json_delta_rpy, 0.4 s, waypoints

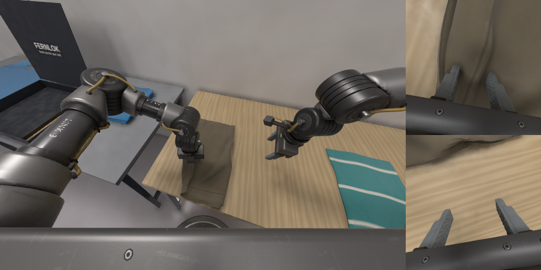R 410 -260 973, 25 10 -96, 93 -29 21, 71. L 438 47 820, 13 -4 -99, -1 -100 3, 44. Base. Head 0 52. Camera 125 0 1417, 62 0 -79, 0 -100 0

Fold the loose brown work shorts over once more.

{"right": {"position": {"x": 0.1, "y": 0.1, "z": 0.0}}, "left": {"position": {"x": 0.1, "y": 7.1, "z": -0.2}, "grip": 0.20}}
